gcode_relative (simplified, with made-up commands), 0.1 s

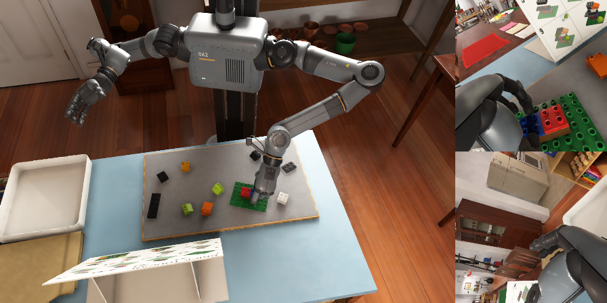R 490 -326 359, 88 44 15, 47 -78 -42, 96, tips 17 -13 122, 29 106 123, 6 107 125, -18 107 121. L 508 191 38, 4 -25 -97, -99 -12 -2, 14, tips 17 -25 107, 26 -67 109, 6 -45 64, -14 -42 57. Base. Camera 1065 243 1029, -58 -15 -80, -21 98 -3

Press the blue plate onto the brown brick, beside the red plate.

T2 G91 G1 X0.0 Y0.0 Z0.0 A0.0 B0.0 C0.0 S17.5
T2 M100 (thumb) 0.2 1.2 0.0
T2 M100 (index) 0.0 -1.1 -0.3
M100 (base) 0.1 0.0 0.0
